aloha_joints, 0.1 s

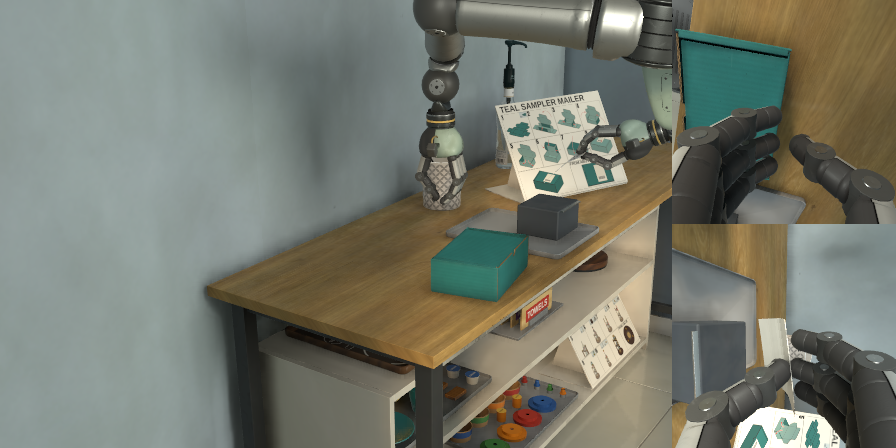R joints 34 86 -114 137 58 -14 43, 398 -289 971, 89 27 -36, 35 9 93, 0, tips 0 -3 142, 23 15 147, 0 11 145, -23 15 146. L joints 98 18 -114 88 -69 9 -5, 553 94 948, -1 0 -100, 96 27 -1, 7, tips 0 13 144, 23 -11 146, 0 -11 146, -23 -11 147. Torso joints 806. Base. Camera -378 1564 1473, 61 -73 -32, -78 -63 -4
[1.714, 0.319, -1.998, 1.530, -1.200, 0.158, -0.088, 0.05, 0.000, 0.013, 0.144, 0.023, -0.011, 0.146, 0.000, -0.011, 0.146, -0.023, -0.011, 0.147, 0.601, 1.505, -1.998, 2.391, 1.014, -0.241, 0.749, 0.00, 0.000, -0.003, 0.142, 0.023, 0.015, 0.147, 0.000, 0.011, 0.145, -0.023, 0.015, 0.146, 0.806, 0.000, 0.000, 0.000]

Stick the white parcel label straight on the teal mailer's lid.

[1.708, 0.281, -1.996, 1.484, -1.202, 0.172, -0.093, 0.06, 0.000, 0.014, 0.144, 0.023, -0.011, 0.146, 0.000, -0.011, 0.146, -0.023, -0.011, 0.146, 0.642, 1.329, -2.074, 2.392, 1.122, -0.313, 0.625, 0.00, 0.000, 0.002, 0.139, 0.023, 0.015, 0.146, 0.000, 0.005, 0.142, -0.023, 0.015, 0.146, 0.807, 0.000, 0.000, 0.000]
